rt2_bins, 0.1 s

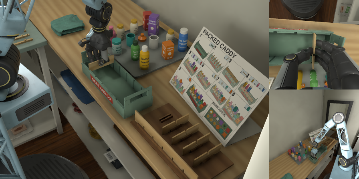R 500 8 887, 2 12 -99, 18 98 12, 0, tips 0 -13 175, 30 10 178, 0 10 178, -30 10 177. Base. Camera -223 -967 1778, 52 53 -67, 72 -70 0

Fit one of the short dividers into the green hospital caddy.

0 128 128 126 128 128 128 255 128 128 128 128 128 128 128 128 128 128 128 128 128 128 128
